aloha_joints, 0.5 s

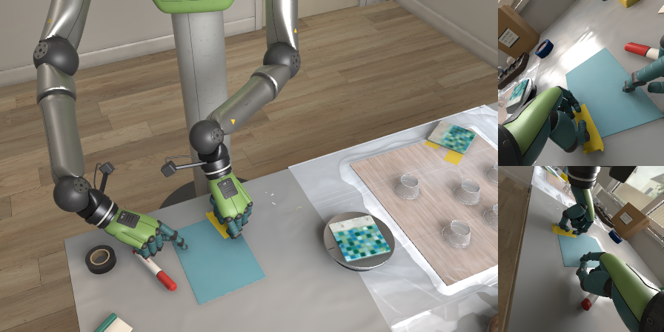R joints 53 17 -62 34 109 -55 -86, 654 -122 748, 6 17 -98, 27 95 18, 0, tips 32 78 95, 29 110 122, 5 40 64, -10 37 59, -22 37 54. L joints 34 0 -43 65 -8 -78 69, 610 37 750, -5 -4 -100, -88 -46 7, 7, tips 17 -31 106, 18 -64 109, 6 -43 74, -10 -40 66, -21 -39 60. Camera 1290 41 1598, -72 5 -69, 9 100 -2
[0.594, -0.006, -0.746, 1.142, -0.143, -1.366, 1.201, 0.08, 0.017, -0.031, 0.106, 0.018, -0.064, 0.109, 0.006, -0.043, 0.074, -0.010, -0.040, 0.066, -0.021, -0.039, 0.060, 0.933, 0.304, -1.078, 0.591, 1.901, -0.952, -1.504, 0.00, 0.032, 0.078, 0.095, 0.029, 0.110, 0.122, 0.005, 0.040, 0.064, -0.010, 0.037, 0.059, -0.022, 0.037, 0.054]

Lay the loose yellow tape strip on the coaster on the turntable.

[0.583, -0.008, -0.749, 1.148, -0.141, -1.372, 1.202, 0.04, 0.018, -0.031, 0.105, 0.018, -0.058, 0.107, 0.006, -0.043, 0.074, -0.010, -0.040, 0.066, -0.021, -0.039, 0.059, 0.935, 0.299, -1.088, 0.583, 1.890, -0.947, -1.499, 0.00, 0.033, 0.078, 0.094, 0.029, 0.105, 0.123, 0.005, 0.040, 0.064, -0.010, 0.037, 0.059, -0.022, 0.037, 0.054]
